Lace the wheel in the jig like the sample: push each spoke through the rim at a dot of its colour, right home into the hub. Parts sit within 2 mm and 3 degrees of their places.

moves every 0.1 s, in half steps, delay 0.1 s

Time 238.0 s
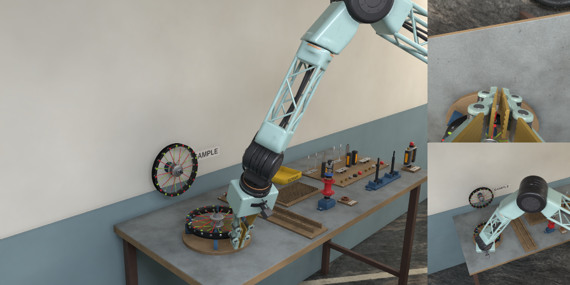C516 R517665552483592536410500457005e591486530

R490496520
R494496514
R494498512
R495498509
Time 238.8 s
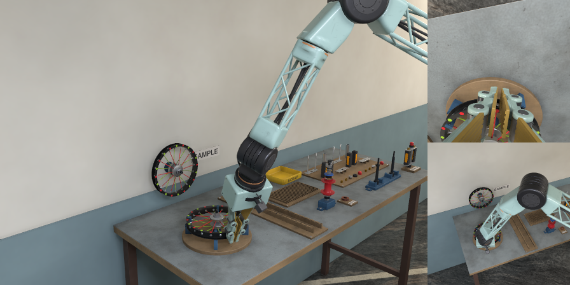C516 R514664558483592536410500457005e590487536

hold
R500500500
hold
hold
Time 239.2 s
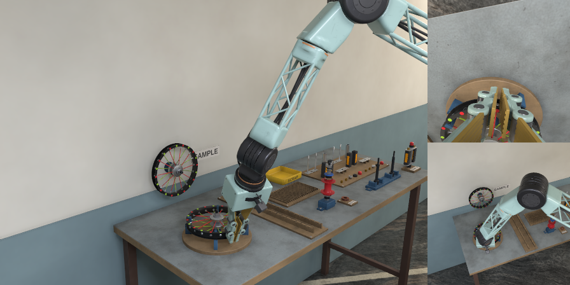C516 R514664559483591537410500457005e590487536

hold
R500500500
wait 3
R500500500500500500510
R500500500500500500504
hold
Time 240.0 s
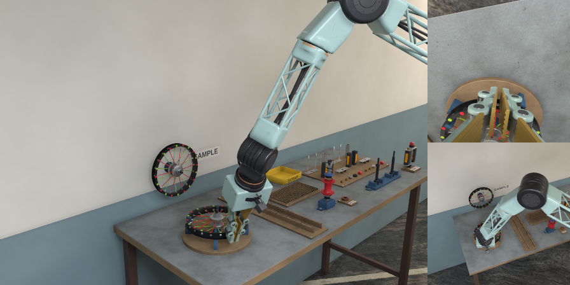C516 R514664559482591537410500457005e590487536

hold
hold
R503500492
R505500487
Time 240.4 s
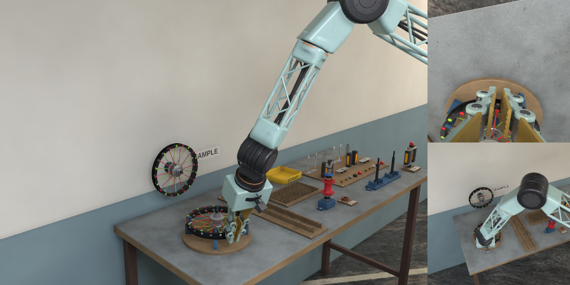C516 R514664559482591537410500457010e590487536

hold
hold
hold
R500500500500500500490
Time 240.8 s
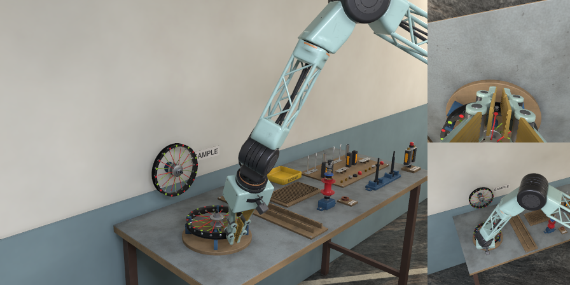C516 R515664557482591537410500457010e591486534

hold
hold
hold
hold
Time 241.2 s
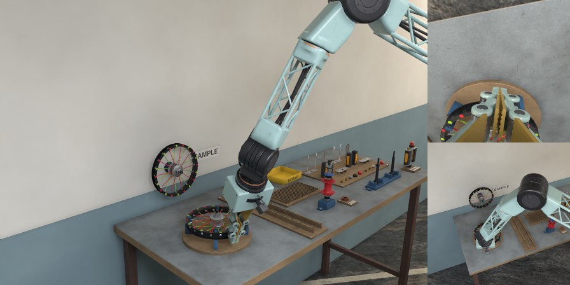C516 R515664557482591537410500457000e591486534

R498500505
R496498511
R496498511
hold
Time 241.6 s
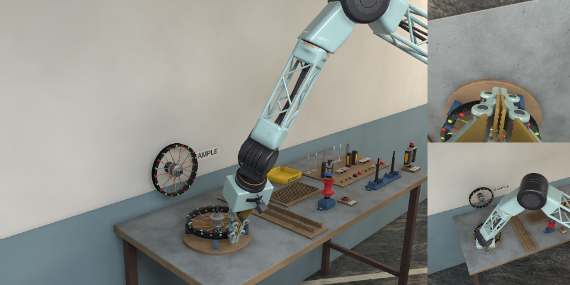C516 R514664558482591537410500457000e591487535

R497500504500500500500
hold
hold
R503494492
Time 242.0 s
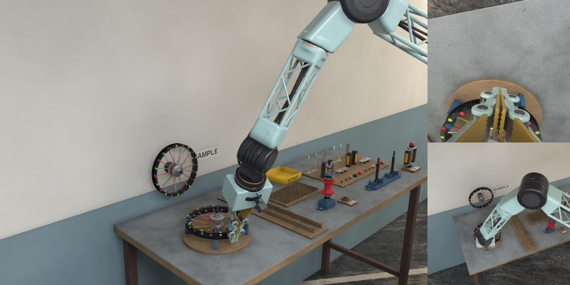C516 R514664558483592536410500457000e590486536

R508484489
R515466513500504500500
R519452549501512502510
R513444591502526504500
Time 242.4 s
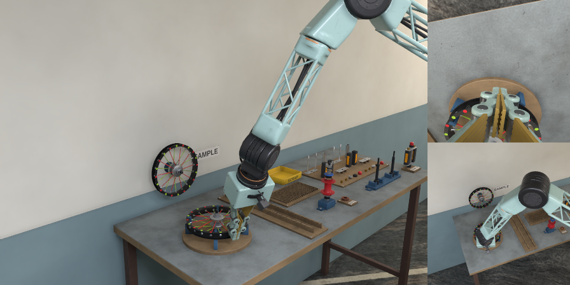C516 R516661558483591536410500457000e592483536

R507450616502538504500
R497468632501548502500
R490480640501552502500
R485494643501552502500
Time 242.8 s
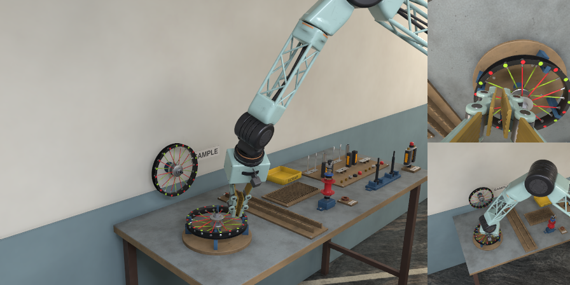C516 R517650581490591540402497482010e595477550

R480504643499552503500
R476516643497550504500
R472524640497548504500
R471534638497546504500
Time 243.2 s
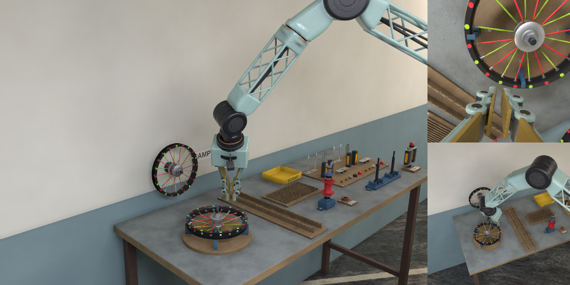C516 R513651612505592538402496521010e590487571

R470540635495546504500
R471546625494544505500
R472546613492542506500
R477542595492538506500
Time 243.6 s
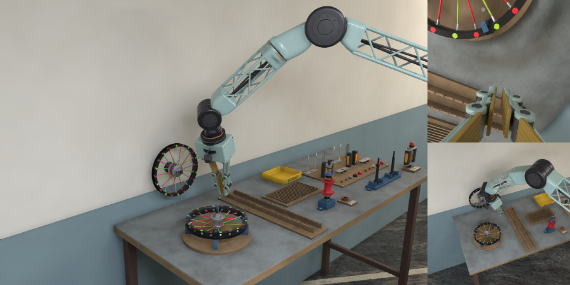C516 R507658640517594528416499554010e584507593

R481536580493530508500
R486528558496518506500
R490518538500508504500
R493510517
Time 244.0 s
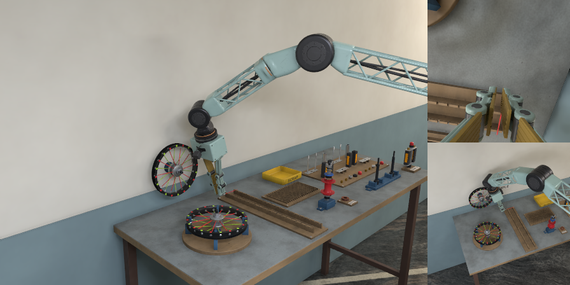C516 R503666658520596517431502573010e583526609

R498504505
hold
hold
R500510500
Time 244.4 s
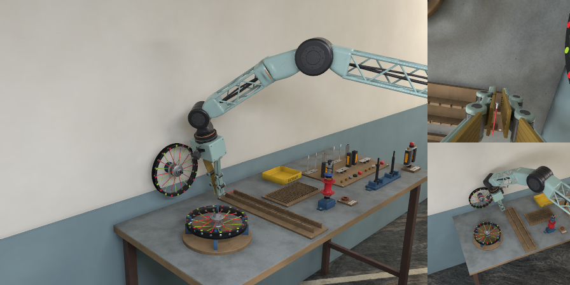C516 R503667660519597517432500573010e583528610

R501520502
R504524505
R505518506
R505510506
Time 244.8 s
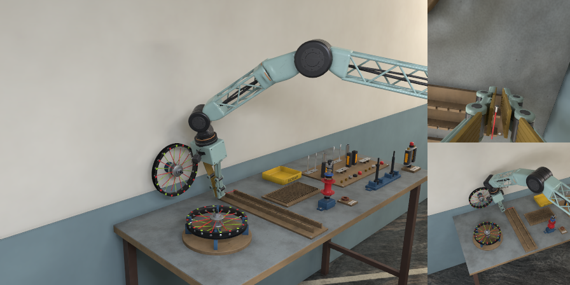C516 R503671661519597518432500573010e583530610

R505506506
R505500506
R504498503
hold
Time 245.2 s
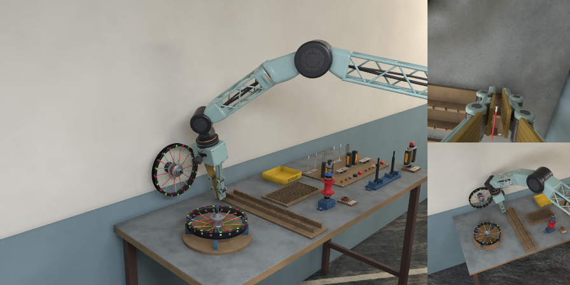C516 R504672662519597518432500573010e583530611

hold
R500500500500500500490
hold
hold
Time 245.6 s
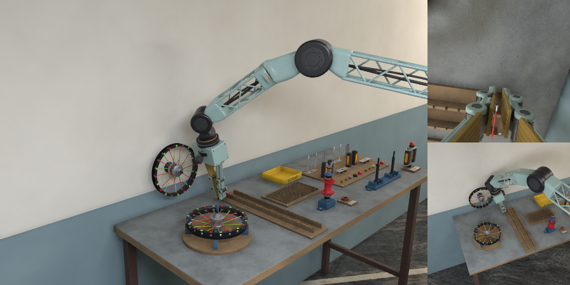C516 R504672662519597518432500573009e583530611

hold
hold
hold
R496498495
R489492490
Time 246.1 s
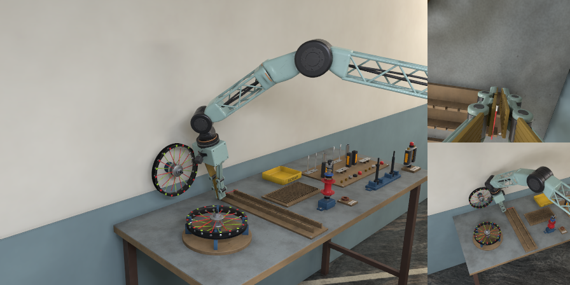C516 R504672662519597518432500573005e583530611

R480478481502500499500
R479466470504498498500
R503464447511488495500
R534470424519478493500
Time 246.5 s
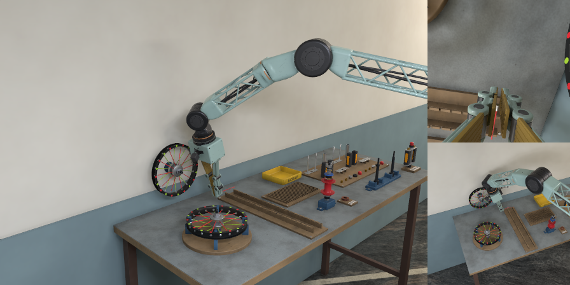C516 R501667657519596520431499572005e582529608

R557476410525470492500
R562480408528464489500
R566486411527460487500
R568490407524456486500
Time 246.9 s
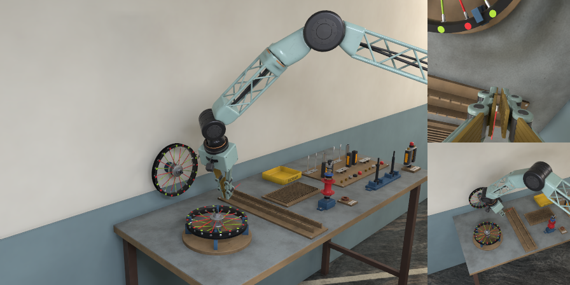C516 R512662638515590541415491552005e583507589

R574490404523452487500
R573494403521448488500
R572496401516448488500
R572500401512446488500
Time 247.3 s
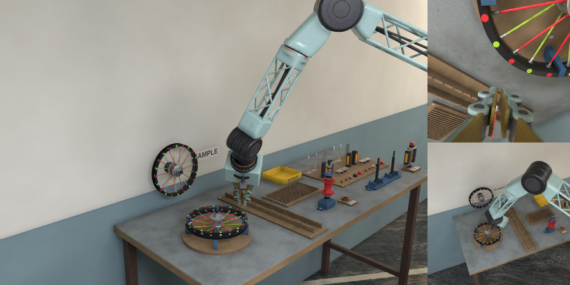C516 R527660618501580559401491514005e587492566

R569504400506446486500
R566508397502444486500
R563514392498440483500
R563518383495436480500
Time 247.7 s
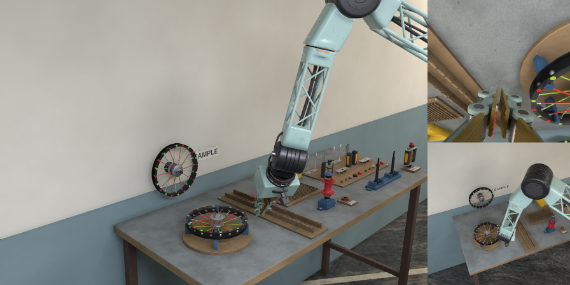C516 R541661596480577560404499470005e591483549

R554520381490434476500
R543524386486434471500
R524524402485438469500
R505520418484446472500
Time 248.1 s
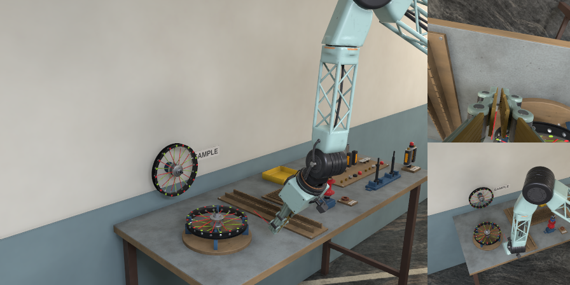C516 R552665571468584544431511429005e595478537

R486514443485464478500
R472510469489480487500
R476506487
hold
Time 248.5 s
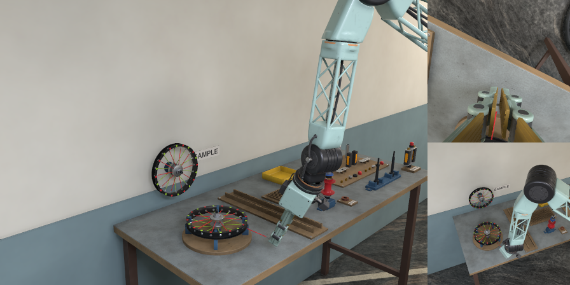C516 R548668560471590531451513414005e597476537

hold
hold
R499500503
R497498504
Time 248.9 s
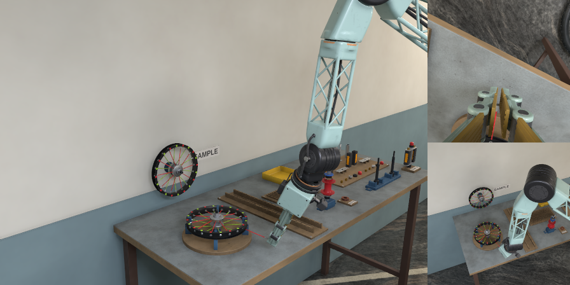C516 R548668560470591530451512414005e597476538

R492496506
R487496506
R481496511
R472494516500498500500
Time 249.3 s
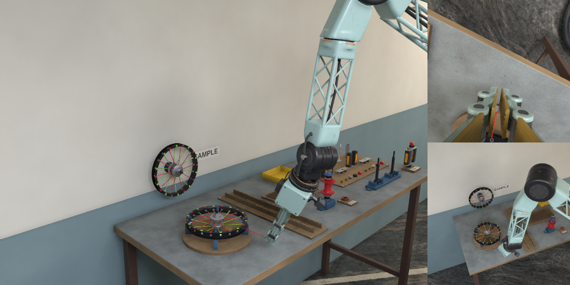C516 R546667561470591530451512414005e597476539

R465494519
R463492520
R461492521
R461492521
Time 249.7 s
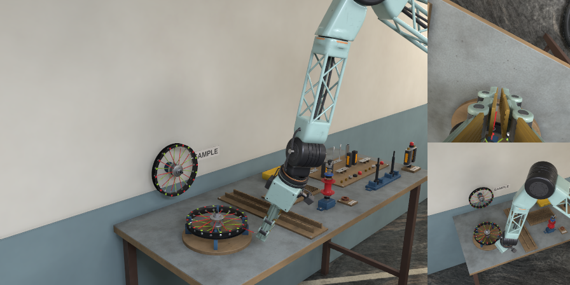C516 R538666565471591530452513413005e596476543

R465494519
R472494516
R478496510
R486498507
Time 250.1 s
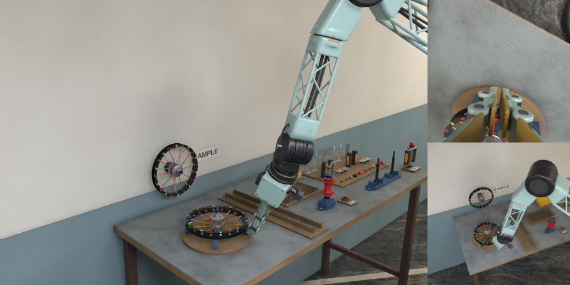C516 R532665569470591530452512413005e595477546

R487498506
R489496505
R489498505
R489498505
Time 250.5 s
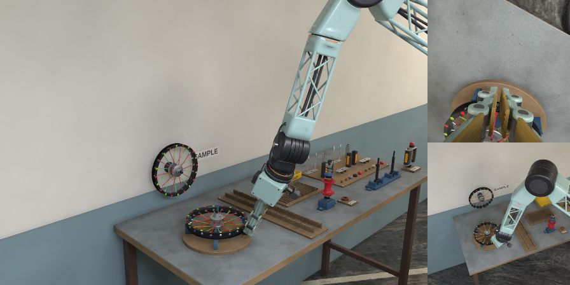C516 R529664571470591530452512413005e595477547

R494498505
hold
R498500501
hold
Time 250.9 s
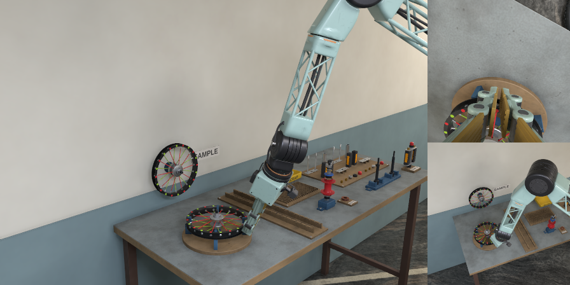C516 R528664571470591529452512413005e595477548

R498500501500502500510
R498500501500500500504
hold
R498500501500500500500
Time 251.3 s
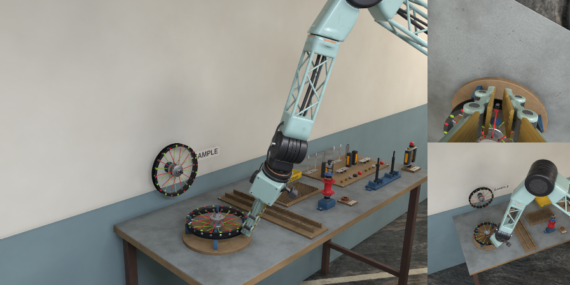C516 R528664571470591530452512413012e595477548

R499500498
R505500496
R512502492
hold
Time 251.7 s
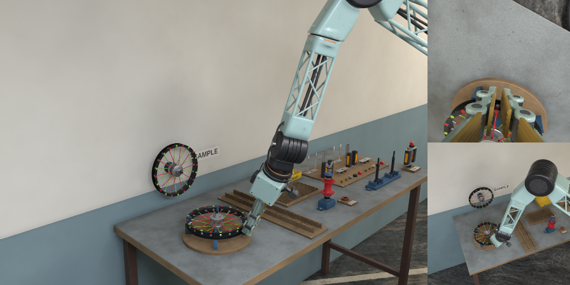C516 R529664571470591530451512413010e595477548

hold
hold
R502500499
hold
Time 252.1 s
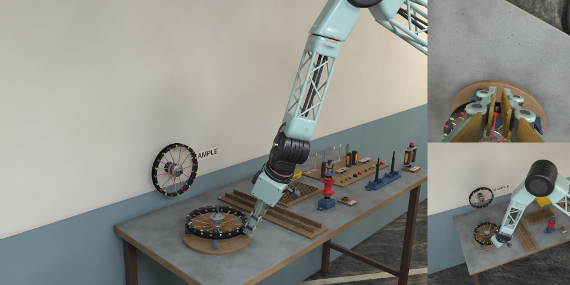C516 R529665570470591530451512414010e595477547

R500500500500500500490
hold
hold
hold
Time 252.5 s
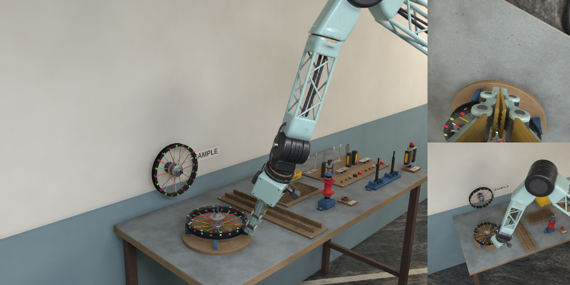C516 R529665570470591530451512414000e595477547

hold
R495500503
R492498506
R492498506
R495498503
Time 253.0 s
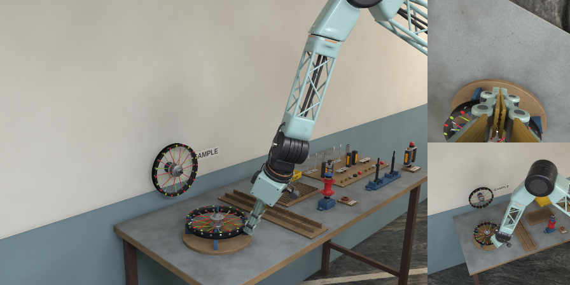C516 R529665571470591530451512413000e595477548

R496500502
hold
hold
R506492495
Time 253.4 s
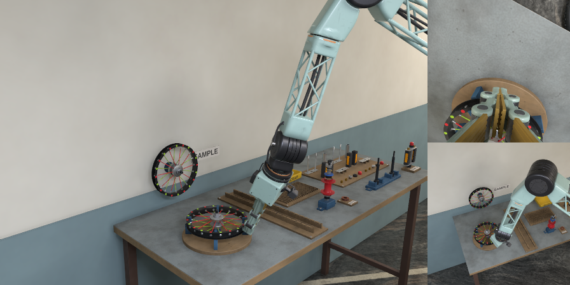C516 R528665571470591530451512414000e595477548

R514482491
R511460495
R499440503502502499500
R489426510503504496500
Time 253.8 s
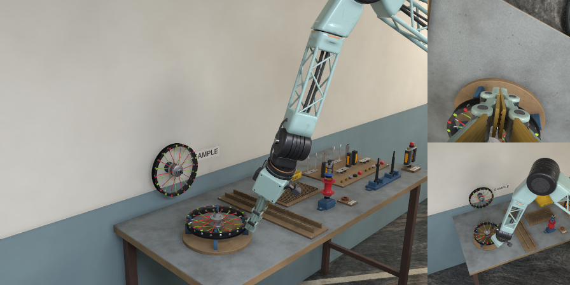C516 R530660570470591530451512413000e597473547

R486424511504504494540
R482424513503504492540
R482424513500504491540
R480424514497502493540
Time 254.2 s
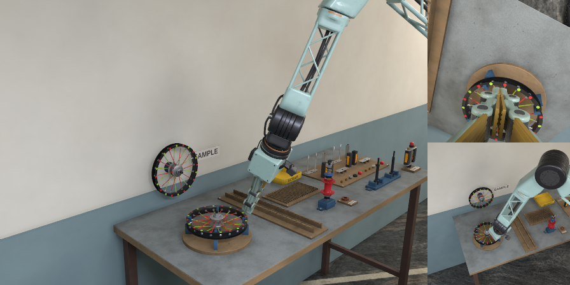C516 R527644572473591532450515415002e605463548

R478422515490500494540
R480422514488498493540
R480426514484494494540
R481432511479492499540
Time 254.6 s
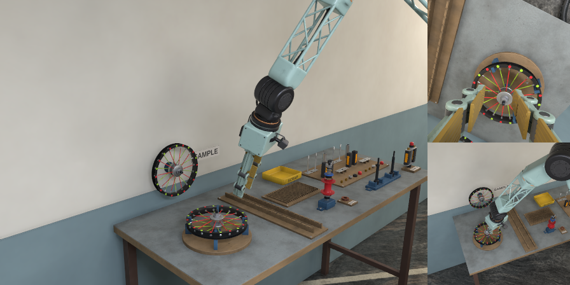C516 R523627575478594527450513414058e613454553

R486442511480492501540
R488458508484494503533
R493480503490496503500
R496492502
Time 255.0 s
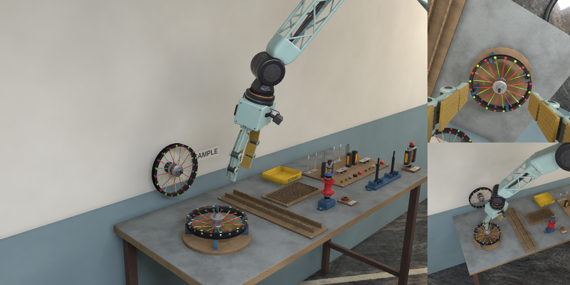C516 R519614577477596513455502411115e620447561

hold
hold
hold
hold
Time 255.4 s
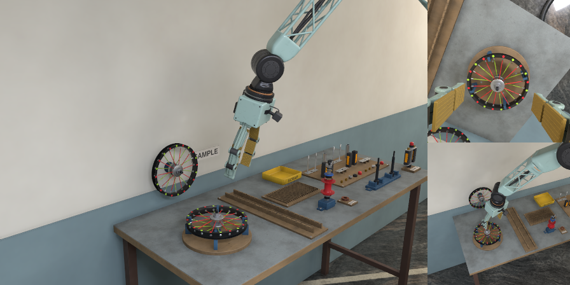C516 R519613578477597512456500410120e620446562

hold
hold
hold
hold
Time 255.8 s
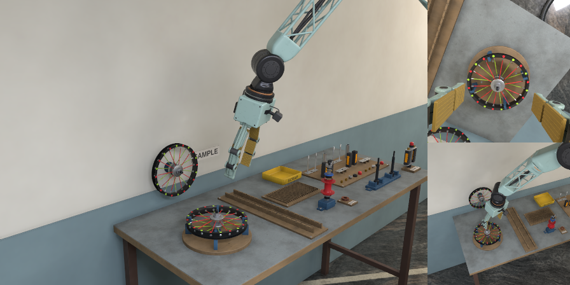C516 R519613578477597512456500410120e620446562

hold
hold
hold
hold
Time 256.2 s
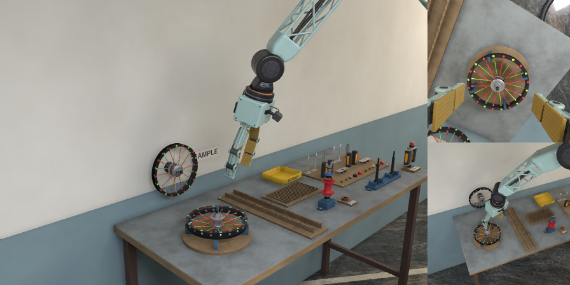C516 R519613578477597512456500410120e620446562

done
